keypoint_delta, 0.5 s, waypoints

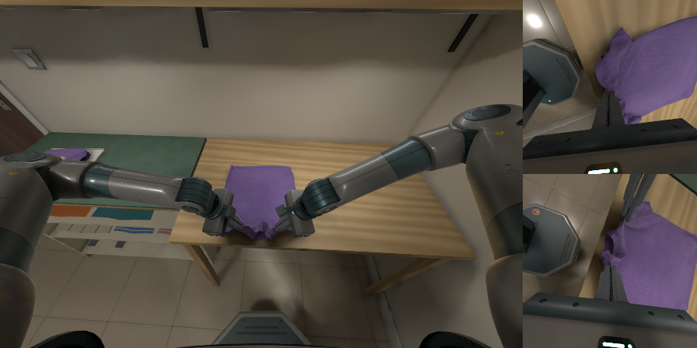R 63 625 312, -32 93 15, -14 -21 97, 3. L -76 620 313, 32 93 16, 14 -21 97, 3. Base. Head 0 48. Camera 696, 0 75 67, 100 0 0

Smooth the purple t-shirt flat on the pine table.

R497530487500500496498498505 L504534487500499504499501495 B500500500 E500500
